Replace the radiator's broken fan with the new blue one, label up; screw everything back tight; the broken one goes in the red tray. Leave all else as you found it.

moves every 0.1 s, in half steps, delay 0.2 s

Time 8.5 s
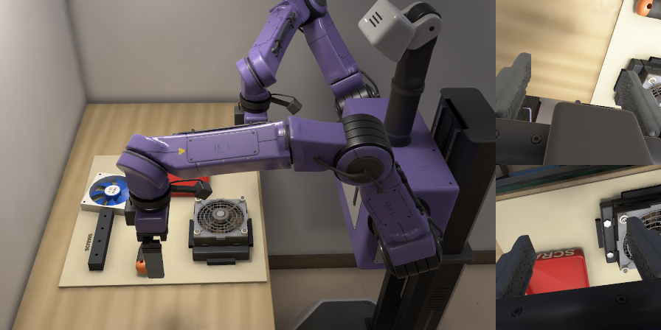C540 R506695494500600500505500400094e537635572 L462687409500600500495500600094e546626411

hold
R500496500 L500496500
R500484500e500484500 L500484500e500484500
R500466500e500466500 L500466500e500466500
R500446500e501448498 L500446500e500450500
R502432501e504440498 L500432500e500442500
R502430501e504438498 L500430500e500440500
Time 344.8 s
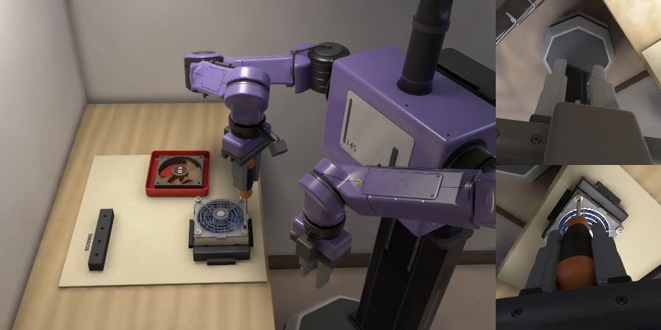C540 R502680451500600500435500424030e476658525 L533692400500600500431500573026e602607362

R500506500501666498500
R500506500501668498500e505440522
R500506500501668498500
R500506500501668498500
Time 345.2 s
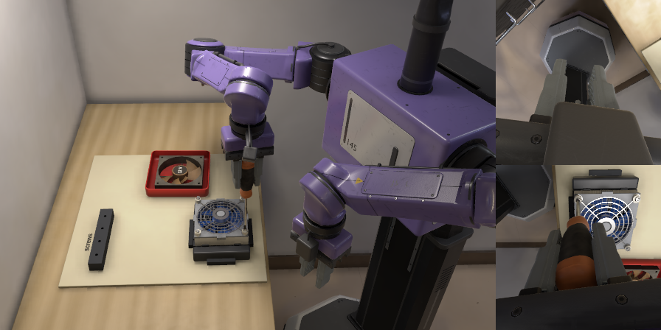C540 R502680451500600499401500488030e476650528 L533692400500600500431500573026e602607362

R500506500500668497500e513438516
R500506500500668497500
R501506498500668497500e515444510
R501506498500668497500
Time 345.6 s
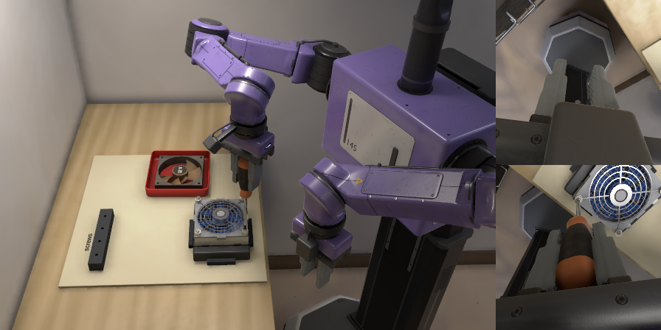C540 R502680451499600499427500568030e478640531 L533692400500600500431500573026e602608362

R501506498500668497500e519442508
R501506498500668497500
R501506498500670497500e523444507
R501506498500670497500
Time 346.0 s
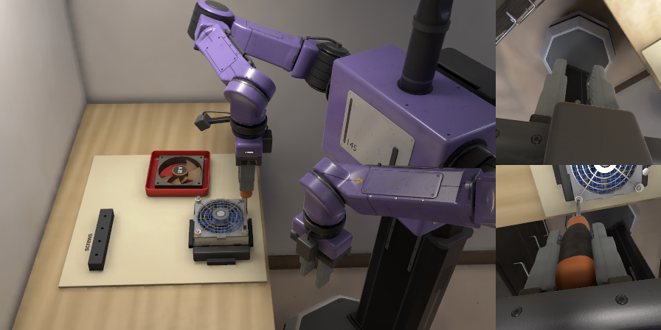C540 R502680451499600500505500600030e480630532 L533692400500600500431500573026e602607362

R500506500500670497500e529444503
R500506500500668497500
R500506500500668497500e534442500
R501506498501668498500
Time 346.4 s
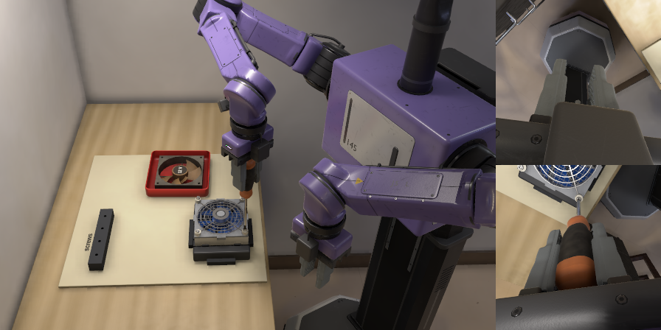C540 R502680451499600500580501559030e485621533 L533692400500600500431500573026e602607362

R501506498501670498500e541440495
R501506498501670498500
R503506500498670499500e551440493
R503506500498668499500
